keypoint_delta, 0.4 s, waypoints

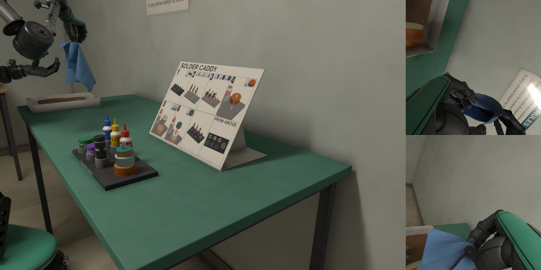R -611 -7 1448, -9 94 33, 14 -31 94, 0, tips 18 43 122, 21 58 125, 4 58 125, -13 53 122, -27 55 109. L -730 68 1442, 73 -68 -1, -55 -59 -59, 36, tips 15 -21 125, 21 -72 125, 4 -72 125, -13 -73 122, -28 -75 109. Base. Camera 334, 0 30 95, 100 0 0

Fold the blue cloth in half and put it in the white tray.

R500500500t501528485i499482493m500491496r500500500l500500500 L500500500498497497503502502t500500500i500500500m500500500r500500500l500500500 B500500500
